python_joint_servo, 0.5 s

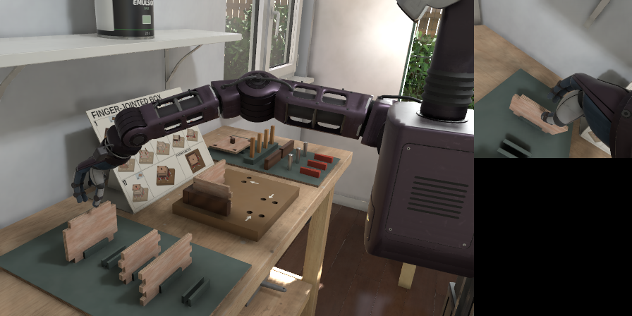R joints 98 3 -119 50 85 -46 69, 691 23 139, 3 18 -98, 99 -14 0, 26, tips 13 20 105, 20 59 105, 5 59 106, -8 33 56, -18 33 50. Torso joints 709. Base. Camera 149 628 549, 30 -88 -37, -94 -34 5
arm.servo_j([1.716, 0.056, -2.078, 0.877, 1.476, -0.803, 1.207])
arm.gripper.move(0.026)
arm.move_thumb(0.013, 0.020, 0.105)
arm.move_index(0.020, 0.059, 0.105)
arm.move_middle(0.005, 0.059, 0.106)
arm.move_ring(-0.008, 0.033, 0.056)
arm.move_little(-0.018, 0.033, 0.050)
torso.move(0.709)
base.move(0.000, 0.000, 0.000)

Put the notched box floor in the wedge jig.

arm.servo_j([1.644, 0.042, -2.092, 0.850, 1.420, -0.757, 1.244])
arm.gripper.move(0.029)
arm.move_thumb(0.013, 0.018, 0.105)
arm.move_index(0.020, 0.060, 0.105)
arm.move_middle(0.005, 0.060, 0.106)
